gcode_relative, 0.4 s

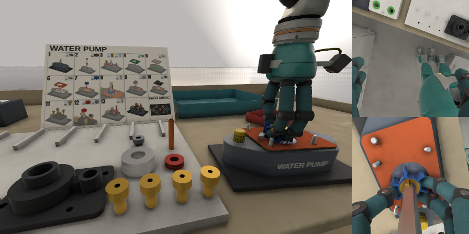R 333 -341 78, -1 0 -100, -81 58 1, 22, tips 0 -22 146, 12 21 147, -12 13 146. L 344 275 398, 0 0 -100, 0 -100 0, 126, tips 0 75 145, 12 -74 147, -12 -74 147. Base. Head -29 18. Camera 190 -45 188, 83 -45 -31, -48 -88 0

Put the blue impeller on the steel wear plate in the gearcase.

T1 G91 G1 X0.2 Y-0.3 Z0.5 A0.0 B0.0 C0.0 S34.1
T1 M100 (thumb) 0.0 -10.2 0.9
T1 M100 (index) 0.0 9.1 0.6
T1 M100 (middle) 0.0 10.0 0.6
